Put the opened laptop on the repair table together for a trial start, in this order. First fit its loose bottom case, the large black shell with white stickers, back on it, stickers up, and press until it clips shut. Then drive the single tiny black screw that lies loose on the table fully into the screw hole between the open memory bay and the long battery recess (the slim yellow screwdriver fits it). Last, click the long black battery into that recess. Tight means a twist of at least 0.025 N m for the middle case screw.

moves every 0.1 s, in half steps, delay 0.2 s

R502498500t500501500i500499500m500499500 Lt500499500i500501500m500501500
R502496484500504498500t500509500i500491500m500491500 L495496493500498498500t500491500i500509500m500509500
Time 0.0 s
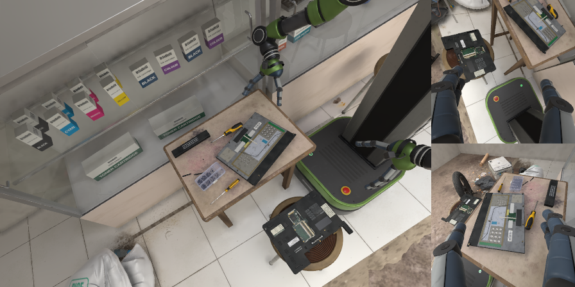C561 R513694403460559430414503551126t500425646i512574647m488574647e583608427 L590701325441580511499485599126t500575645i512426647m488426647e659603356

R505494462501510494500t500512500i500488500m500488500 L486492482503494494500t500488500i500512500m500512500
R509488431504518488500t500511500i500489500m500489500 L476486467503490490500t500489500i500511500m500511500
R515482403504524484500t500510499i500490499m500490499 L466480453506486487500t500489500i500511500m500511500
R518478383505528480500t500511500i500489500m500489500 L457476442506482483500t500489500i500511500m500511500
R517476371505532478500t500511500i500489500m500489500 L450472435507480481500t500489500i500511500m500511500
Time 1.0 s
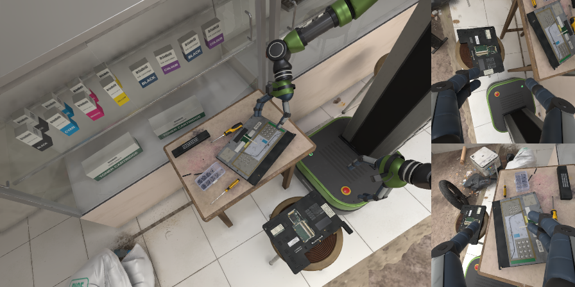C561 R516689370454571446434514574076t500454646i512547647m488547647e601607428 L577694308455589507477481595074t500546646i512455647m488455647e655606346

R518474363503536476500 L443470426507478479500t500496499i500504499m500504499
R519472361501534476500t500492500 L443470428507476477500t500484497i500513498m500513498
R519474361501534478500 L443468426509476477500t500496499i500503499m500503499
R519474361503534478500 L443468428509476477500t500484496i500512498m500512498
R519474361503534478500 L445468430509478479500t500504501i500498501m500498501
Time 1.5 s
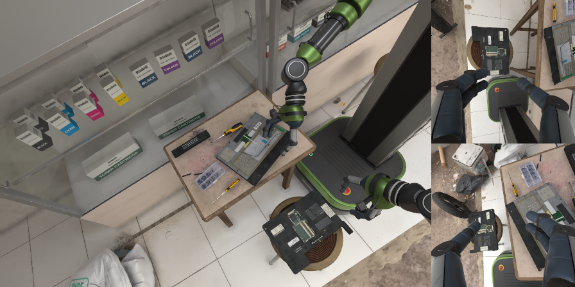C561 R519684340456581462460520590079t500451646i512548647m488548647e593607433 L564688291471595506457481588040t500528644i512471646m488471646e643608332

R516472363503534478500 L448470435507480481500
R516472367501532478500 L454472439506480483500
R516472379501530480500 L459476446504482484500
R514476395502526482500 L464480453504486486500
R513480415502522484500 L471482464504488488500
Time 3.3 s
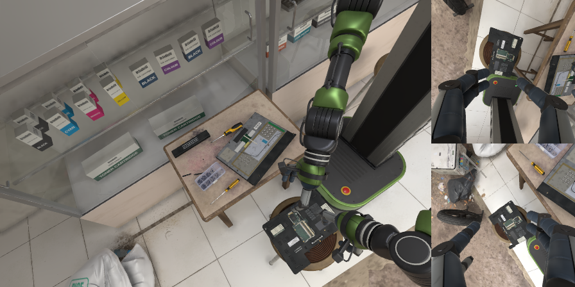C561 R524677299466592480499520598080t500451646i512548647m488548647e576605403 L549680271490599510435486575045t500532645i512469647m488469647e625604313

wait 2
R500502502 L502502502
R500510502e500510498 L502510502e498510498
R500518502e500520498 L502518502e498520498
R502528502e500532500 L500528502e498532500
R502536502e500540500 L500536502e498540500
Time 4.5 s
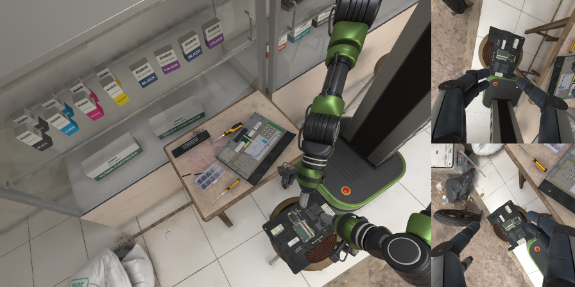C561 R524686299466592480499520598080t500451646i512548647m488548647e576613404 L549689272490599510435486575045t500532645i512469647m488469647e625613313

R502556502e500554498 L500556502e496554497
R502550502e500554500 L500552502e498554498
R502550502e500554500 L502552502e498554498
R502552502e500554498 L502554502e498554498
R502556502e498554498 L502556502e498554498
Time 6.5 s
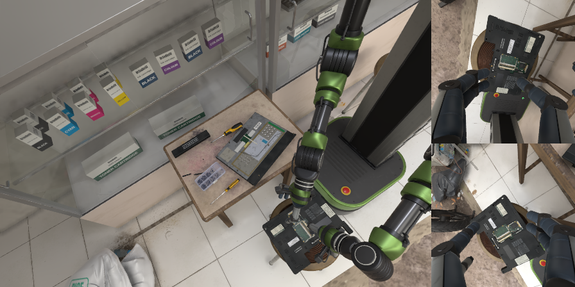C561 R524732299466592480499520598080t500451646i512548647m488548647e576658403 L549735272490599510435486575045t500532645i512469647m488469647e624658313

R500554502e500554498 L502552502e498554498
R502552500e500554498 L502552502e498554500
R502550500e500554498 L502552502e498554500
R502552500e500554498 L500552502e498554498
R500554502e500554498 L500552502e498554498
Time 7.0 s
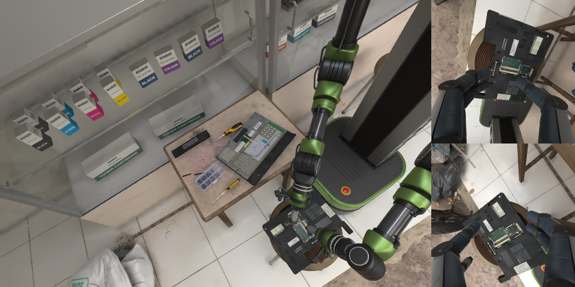C561 R524744300466592480499520598080t500451646i512548647m488548647e576669403 L549746272490599510435486575045t500532645i512469647m488469647e624669312

R500556502e500554498 L500554502e498554498
R500554502e500554498 L500554502e498554498
R502552502e500554498 L502554500e498554498
R502550500e500554500 L502552500e498554498
R502548500e500554500 L502548500e500554500
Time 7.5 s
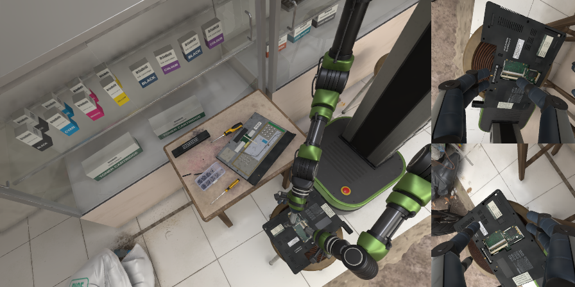C561 R524755299466592480499520598080t500451646i512548647m488548647e576680403 L549758272490599510435486575045t500532645i512469647m488469647e624680312

R500542502e502556502 L500540502e500554502
R500532502e502548502 L500532502e502546502
R500524502e500534502 L500522502e500534500
hold
L502506502
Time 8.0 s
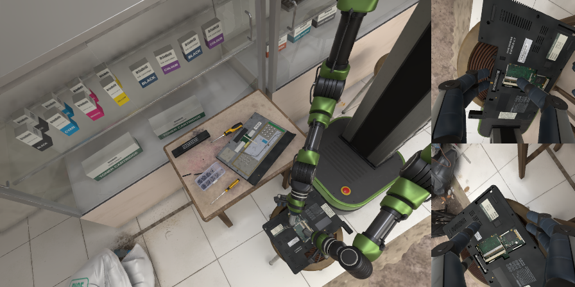C561 R524765299466592480499520598080t500451646i512548647m488548647e576693404 L549768272490599510435486575045t500532645i512469647m488469647e625693313

hold
hold
hold
R502502502 L500502500
R502518502 L500518500
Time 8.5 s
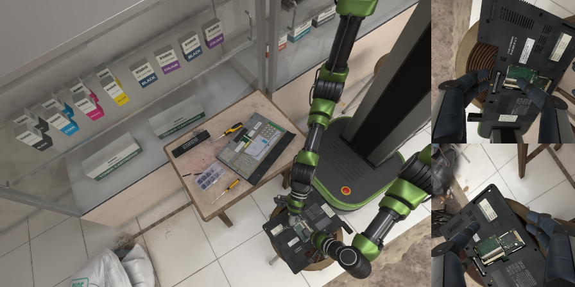C561 R524766299466592480499520598080t500451646i512548647m488548647e576694404 L549769272490599510435486575045t500532645i512469647m488469647e625693313

R504534503 L502534500
R504548501 L502548500
R502550500498502502500 L502550500
R502542500 L502544502
R502534502 L502532502
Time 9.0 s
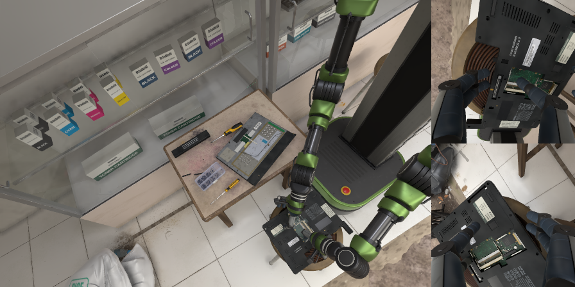C561 R524772299466592480499520598080t500451646i512548647m488548647e576693402 L549775272490599510435486575045t500532645i512469647m488469647e624693312

R502520502500500500500 L500518502
L500508502
hold
hold
hold
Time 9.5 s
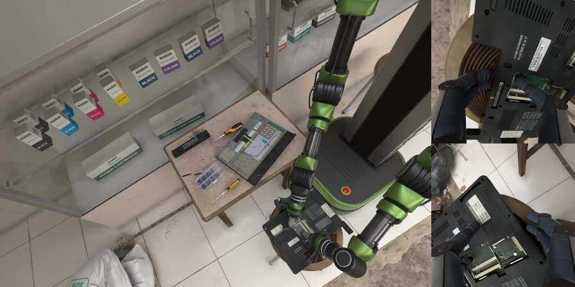C561 R525777299466592480499521598080t500451646i512548647m488548647e575692399 L549779271490599509435486575045t500532645i512469646m488470646e622692310

L502504502t500496500i500505500m500504500
hold
Lt500496500
Lt500496500i500505500m500504500
Lt500496500
Lt500496500i500504500m500504501
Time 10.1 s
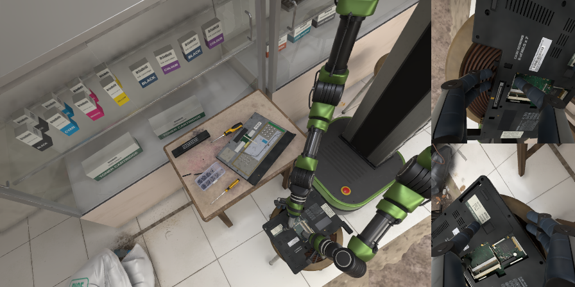C561 R524777299466592481499520598080t500451646i512548647m488548647e575692399 L549780271490599509435486575037t500527645i512474646m488473646e622692310

Lt500501500i500504500
Li500504500m500500501
Li500504500m500498500
Li500504500
Lt500499500i500500501m500500501
Lt500491498i500505498m500506499
Lt500483495i500511496m500512497
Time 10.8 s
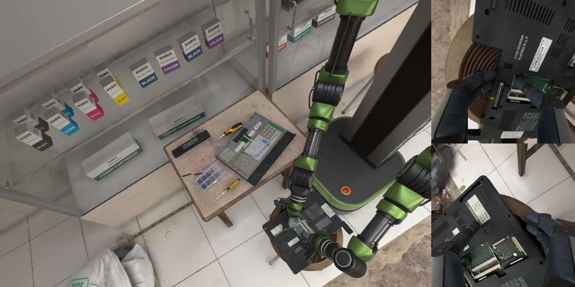C561 R524777299466592481499520598080t500451646i512548647m488548647e575692399 L549780271490599509435486575032t500527645i512480647m488475646e622692310

Lt500479492i500516494m500516495
hold
Li500516494m500516495
R502502500 Lt500482494i500517494m500517495
R502502498
R505502495
R507502493
R509502493
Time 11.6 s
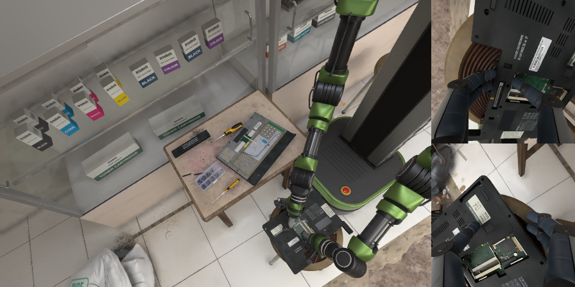C561 R524777299466592481499520598081t500451646i512548647m488550646e574692399 L549780271489599510436486575027t500523644i512481646m488477646e622692310

R509504491m500497500
R509504491m500496500
R507502491m500496501
R509502491m500495501
R509502491m500493501
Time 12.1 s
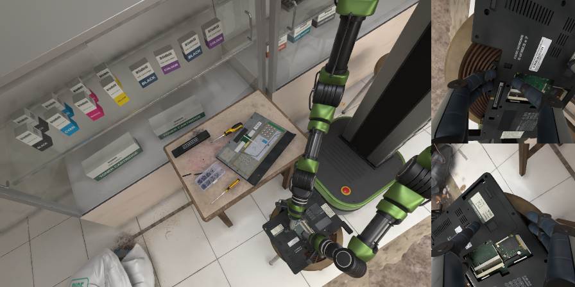C561 R525777297465592481499520598082t500451646i512548647m488552646e574692397 L549780271489599510436486575027t500523644i512481646m488477646e622692310

R509504493m500491501
R509504493m500489501
Rm500487501
Rm500485501 L499502504
Rm500483501 L499502504500500500500
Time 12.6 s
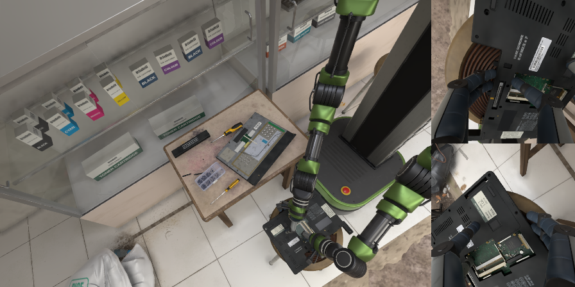C561 R526777296465592481498519598084t500451646i512548647m488556646e574691396 L549780271490599509436486575027t500523644i512481646m488477646e622692310

Rm500481501
Rm500480501
Rm500478501
R506500499m500477501 L499498504
R504484499m500476500 L499482504
R504462497m500475500 L499460506
R503428494m500476499 L499430506t500486495i500518493m500519493
R503398494m500476499 L499402508i500520492m500521492
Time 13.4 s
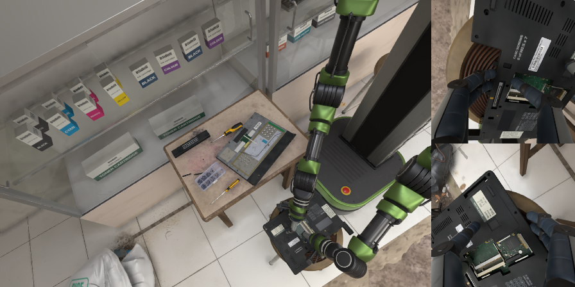C561 R527776296466592482498519598082t500451646i512548647m488552647e575692397 L550779271490599509436486575025t500520643i512480647m488476647e623693310

R504382497m500476498 L499386508
R503374494m500476498 L499380508
R503372494 L497378508
R503372494m500475498 L497376508
R505372495m500475497 L497376508t500489496
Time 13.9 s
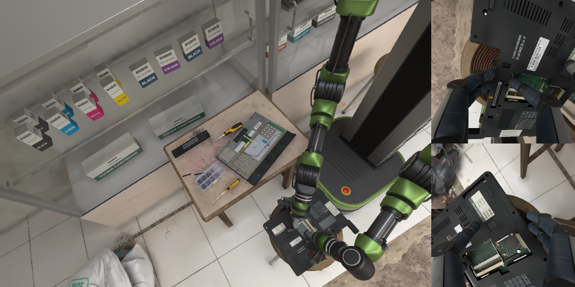C561 R527757296465592480498520598081t500451646i512548647m488551647e577694404 L550760271489599509436486575025t500519643i512479647m488475647e627694314

R504372497 L499374510
R502370498m500475497 L496376514
R497374506498502498500 L493378523
R486388526498498498500m500475497 L482394544500496500500i500521492m500522492
R473410549498496498500 L471414569500494500500
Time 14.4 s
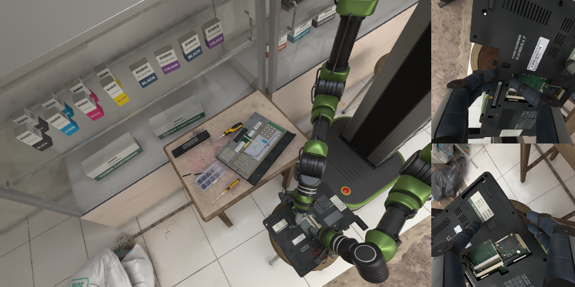C561 R526736296465592481498520598081t500451646i512548647m488549647e578694405 L550738271490599509435487575025t500519643i512479647m488475647e627694315

R460440571498492498500m500474496 L459442591502490500500t500490497
R452464584496492499500 L451466606502490500500
R450482590498490500500 L448484614502488500500i500522491
R447490592498490498500 L448494618502488502500
R447492592498490498500 L448496618502488502500
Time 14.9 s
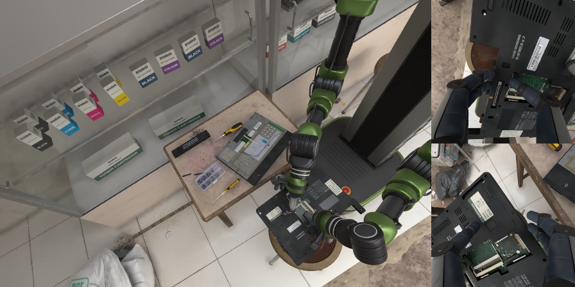C561 R520720307466592479493520598080t500451646i512548647m488548646e577695410 L544723283490599508432487572025t500519643i512479647m488475647e626695318

R447494592498490498500 L448496618502488502500
R449494592498492500500 L448496616502488502500
R449496592498492498500 L448496616502488502500
R449494592498490498500m500474497 L448496618500488502500
R449496594500490498500 L448494618502488502500
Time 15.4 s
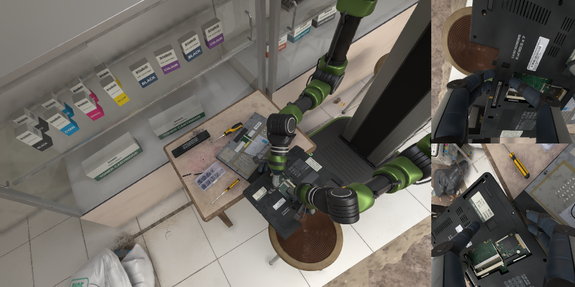C561 R506720329468592475484521597081t500451646i512548647m488549646e580696420 L533723307489599507426487565025t500519643i512479647m488475647e628696325

R449496594500490498500m500473497 L448494618502488502500
R451496592500490498500 L446494618502486502500
R451496592498490498500 L446494618502486502500
R451496592498490500500 L446496618502488502500
R451502592500492498500 L446498616502490502500
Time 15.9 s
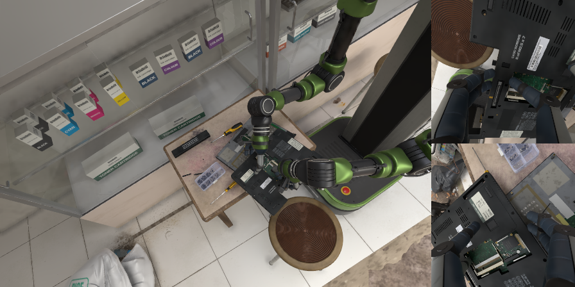C561 R496720346471592473476521595081t500451646i512548647m488549646e579697422 L524723326489599506421487560025t500519643i512479647m488475647e626695328

R453508593500494498500m500472497 L446504614502490502500t500491498m500523491
R458516585500496498500 L450510604
R466520576 L454516591
R476520559 L462516574
R484518544m500472496 L470514557
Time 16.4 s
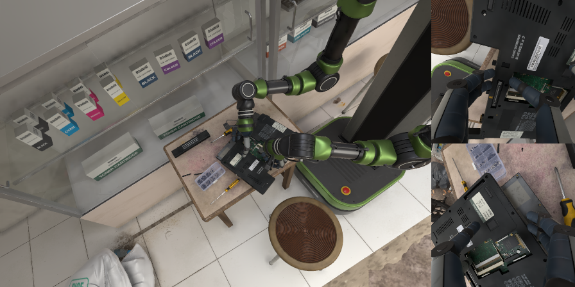C561 R484722366473591470470521593081t500451646i512548647m488549646e575696423 L514726348489599505416487554025t500519644i512479647m488475647e619694332

R495510526 L481504538
hold
hold
hold
hold
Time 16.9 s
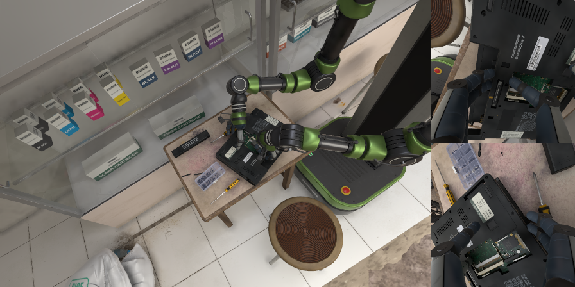C561 R479726375473591470469521593080t500451646i512548647m488549646e573696423 L509730358488599506416487553025t500519644i512479647m488475647e615693334

R506500497m500471496 L491496509498500502500
R504506501496504497500 L488500511
R502508500 L487502510498500502500
R504508501496504497500 L487500510498500502500
hold
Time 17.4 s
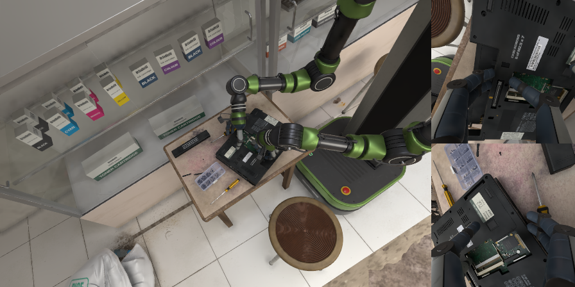C561 R479727376473591470469521593080t500451646i512548647m488549646e572696424 L509731358488599505416487553025t500519644i512479647m488475647e615693335

R508500497
R509498495498502498500
R509496495
hold
Rm500471496
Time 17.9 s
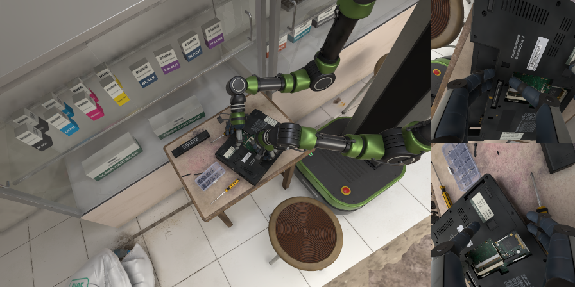C561 R478729377473591469470523593080t500451646i512548647m488548646e572696424 L508732359488599503416488554025t500519644i512479647m488475647e614692335

hold
Lt500492498i500523490m500524490
hold
Rm500471496
R511496493 L495492505
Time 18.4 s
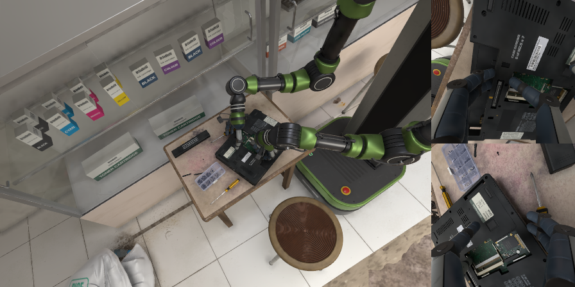C561 R478729377473591469470523593080t500451646i512548647m488548647e572696424 L508732359488599503416488554025t500519644i512479647m488475647e614692335

R511500493 L495496505
R513506494 L497500506500500500500
R513508494 L497502506
R511508493 L495504505
R511508493 L495504507
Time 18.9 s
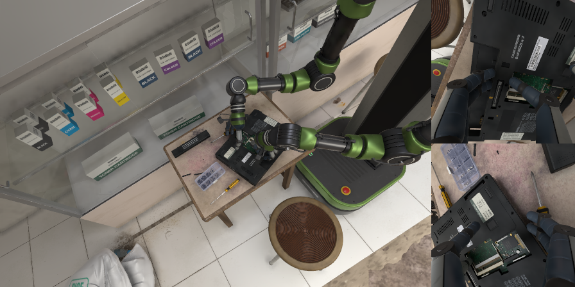C561 R478730377473591469470523593080t500451646i512548647m488548647e572696424 L508733359488599503416488554025t500519644i512479647m488475647e614692335

R511506495 L495502507
hold
hold
hold
hold
R511498493
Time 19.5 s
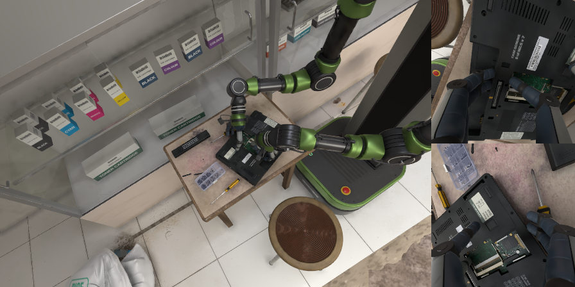C561 R478731377472591469470522593080t500451646i512548647m488548647e573696424 L508734359488599503416488554025t500519644i512479647m488475646e614692335

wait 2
R506498497 L497496506
R504498501 L497496504
R499496504 L500498502
R497494506m500474497 L502498502
R495488507 L502498502
R493478507m500479497 L502498500500500500500
R491462509m500483497
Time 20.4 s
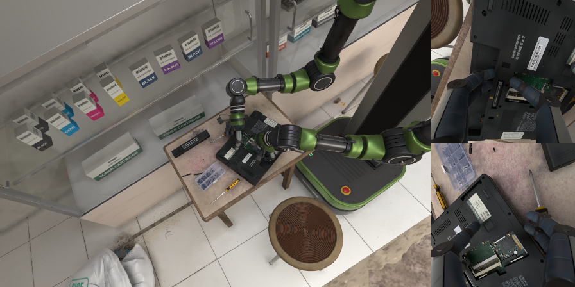C561 R477732378473591469470523593077t500451646i512548647m488541647e572696424 L508734359488599503417488554025t500520644i512480647m488476646e615693335

R490452511m500487498 Lt500489497
R493460509m500498500
Rm500515502
Rm500520502
Rm500518501
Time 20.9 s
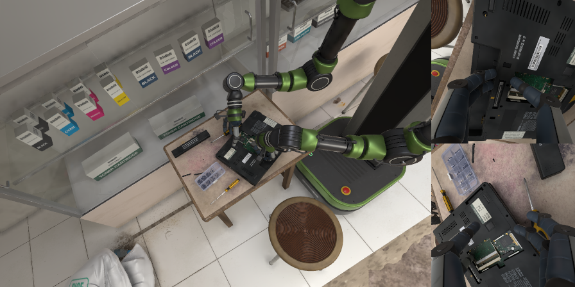C561 R475725380473591469471523593070t500451646i512548647m488527645e569695424 L509734358487599504417487554025t500521644i512481646m488477646e615693335

hold
hold
L500500502
L500504502
L500508502
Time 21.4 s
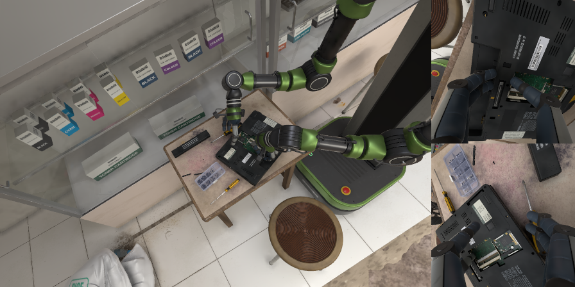C561 R475724380473591469471523593080t500451646i512548647m488548647e569695424 L509734359487599504417487554025t500521644i512481646m488477646e615693335

L500510500
L500514500
L500516500
L502520500
L502522500
L500526500t500483493i500516494m500515496
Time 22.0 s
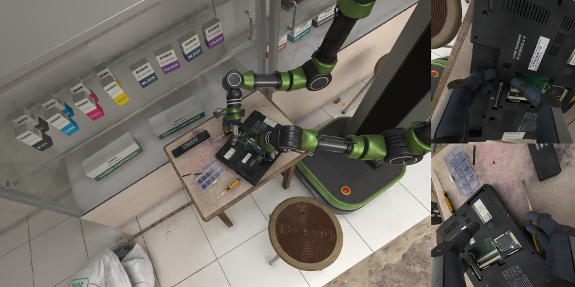C561 R475724380473591469471523593080t500451646i512548647m488548647e569695424 L508735359486599504417486554025t500522644i512481646m488477646e615693335

L500528500
L500528500
L502528500
hold
hold
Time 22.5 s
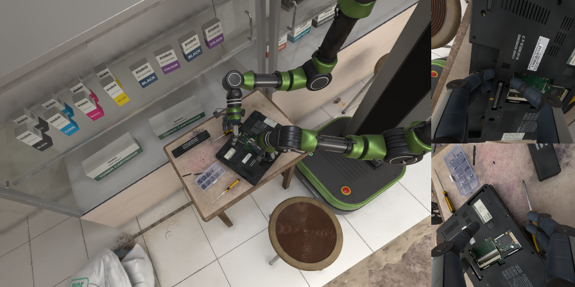C561 R475724380473591469471523593080t500451646i512548647m488548647e568695424 L508735359487599504417487554025t500520643i512479646m488476646e615693335

R497492506 L502514500t500493498i500509497m500508498
R496484512 L502504502t500500501i500501500m500501500
R496478518 L500500502t500501500i500499500m500499500
R497476520 L502498502t500502500i500498500m500498500
R499474520 Lt500503500i500497500m500497500
R500472518 L502498500t500504500i500497500m500497500
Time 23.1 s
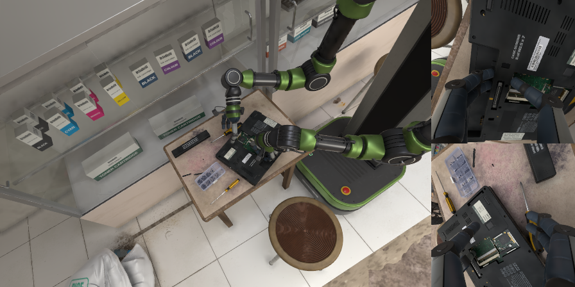C561 R474722382473591469471523593080t500451646i512548647m488548647e568695424 L508735359488599503417488554030t500522643i512477647m488473646e614693335

R498474518 Li500497500
R498474518 L502496500t500501500m500497500
R497474520 L502490500
R498474518 L502482500i500498500m500499501
R498474518 L502466500t500503502i500497500m500501501
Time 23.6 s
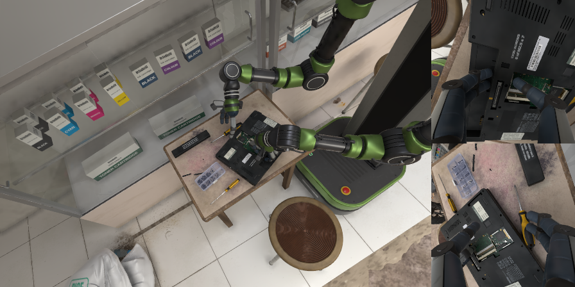C561 R474717386473591469471523593080t500451646i512548647m488548647e566695425 L508735359488599503417488554036t500525643i512473647m488470646e614693335

R500474518 L500450500t500504502m500501501
R499474520 L493422495t500504502
R500476518 L487404490t500503501
R498482512 L489420490
hold
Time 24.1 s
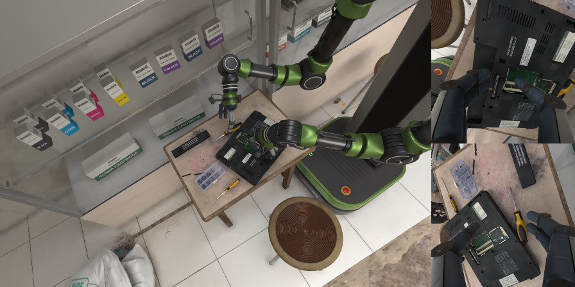C561 R473711390473591469471523593080t500451646i512548647m488548647e564694426 L507723359488599503417488554042t500529645i512471647m488470647e611692335

hold
L500494498t500501500
hold
hold
hold
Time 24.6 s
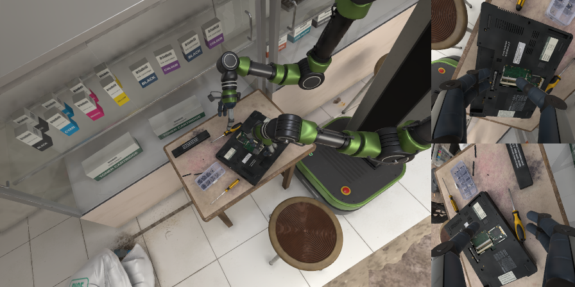C561 R472710391473591469471523593080t500451646i512548647m488548647e563694426 L506717358488599503417488554043t500531645i512470647m488470647e609691335

hold
R504498499 L502498498
R504498497
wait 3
Li500499500m500499500
Lt500507502i500493502m500493502
R502498500 Lt500521504i500479503m500479503
